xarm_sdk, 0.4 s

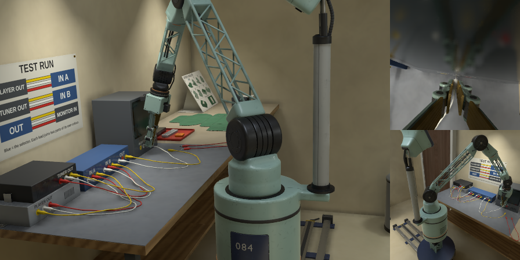R -532 -620 861, 0 -27 -96, -100 2 0, 10. Base. Camera 1545 311 1434, -92 -31 -23, -31 95 -5
arm.set_servo_cartesian([-532.1, -619.9, 861.0, -179.9, -15.8, -91.1])
arm.set_gripper_position(51)
base.move(0.0, 0.0, 0.0)

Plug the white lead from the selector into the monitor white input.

arm.set_servo_cartesian([-532.8, -634.9, 860.8, -180.1, -16.2, -91.1])
arm.set_gripper_position(0)
